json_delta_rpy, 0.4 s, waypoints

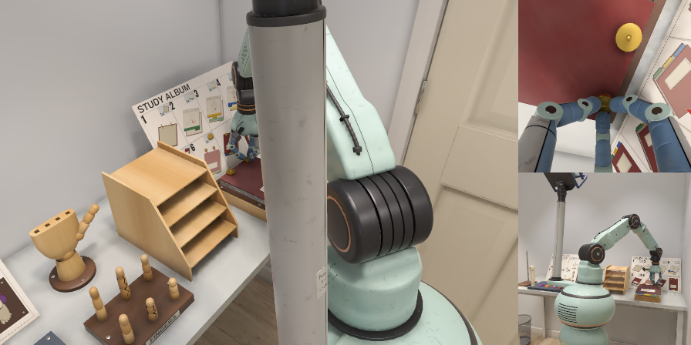R 509 -249 834, 0 1 -100, 100 -3 0, 12, tips 0 -14 145, 12 9 145, -12 5 145. Base. Camera -217 412 1482, 58 -57 -59, -69 -72 1

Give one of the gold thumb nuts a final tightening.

{"arm": {"position": {"x": -0.8, "y": -0.2, "z": 1.0}, "rotation": {"roll": 0.1, "pitch": 0.2, "yaw": 0.0}, "grip": 0.27, "thumb": {"thumb_x": 0.0, "thumb_y": -14.4, "thumb_z": 2.2}, "index": {"index_x": 12.3, "index_y": 5.0, "index_z": 1.9}, "middle": {"middle_x": -12.1, "middle_y": 9.4, "middle_z": 1.6}}}
